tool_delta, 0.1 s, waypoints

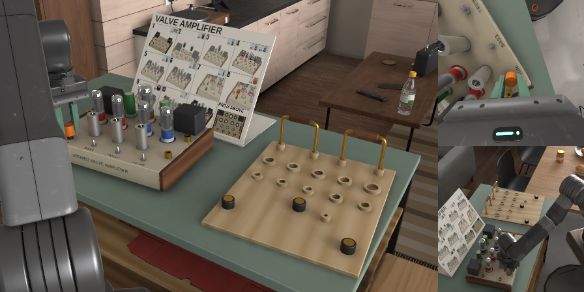R -365 523 1008, 0 100 0, -81 0 -58, 24. Base. Camera 610, 0 49 87, 100 -1 0

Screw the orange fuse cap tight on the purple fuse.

R499500499500500500510 B500500500
